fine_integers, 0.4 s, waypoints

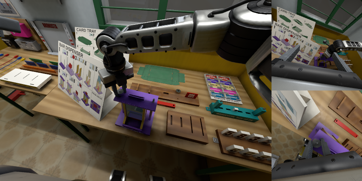R 393 110 191, 0 -1 -100, 63 -78 1, 27. L 319 315 446, 77 -41 -50, -33 -91 24, 110. Base. Camera 118 10 523, 65 8 -75, 12 -99 0
39268,10995,19082,29546,10424,22,2722,31945,31513,44613,24217,-2540,13092,11000,0,0,0

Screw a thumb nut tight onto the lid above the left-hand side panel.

39277,10988,19099,31223,-2520,151,0,31943,31516,44607,24216,-2540,13092,11000,-5,0,0
